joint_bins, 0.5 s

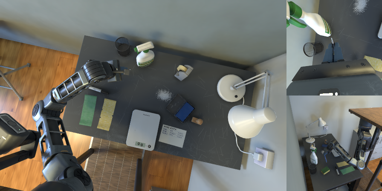R joints -60 54 75 126 117 93 18, 784 -47 191, 30 -35 -89, -92 -34 -18, 8. Torso joints 449. Camera 616 -176 1000, 8 1 -100, 21 -98 0

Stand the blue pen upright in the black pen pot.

139 121 94 80 120 85 124 17 128
